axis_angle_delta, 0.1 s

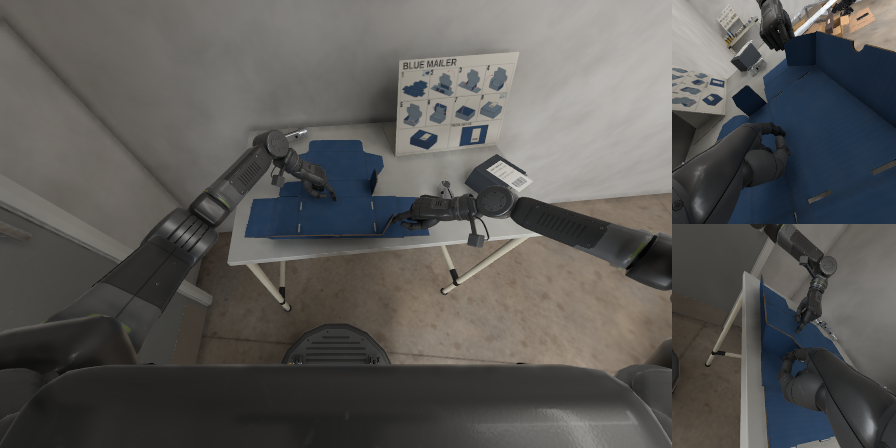R 429 -223 29, 7 16 -98, 41 89 18, 0, tips 33 78 95, 28 107 123, 6 40 64, -10 38 59, -22 37 54. L 559 67 12, 0 3 -100, -9 100 3, 0, tips 33 -78 95, 29 -110 121, 5 -40 64, -10 -38 58, -22 -38 54. Base. Head 0 55. Camera 83 -2 588, 54 0 -84, 0 -100 0

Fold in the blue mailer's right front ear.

right position: 1.6 1.8 0.4; rotation: 0.00 0.01 1.00 6.6; thumb: 0.0 0.1 0.0; index: 0.1 0.6 -0.6; middle: 0.0 0.0 0.0; ring: 0.0 0.0 0.0; little: 0.0 0.0 0.1
left position: -0.2 0.1 -0.6; rotation: 0.99 0.13 -0.10 1.4; thumb: 0.0 0.0 0.0; index: 0.1 0.4 0.1; middle: 0.0 0.0 0.0; ring: 0.0 0.0 0.0; little: 0.0 0.0 0.0
base: 0.0 0.0 0.0
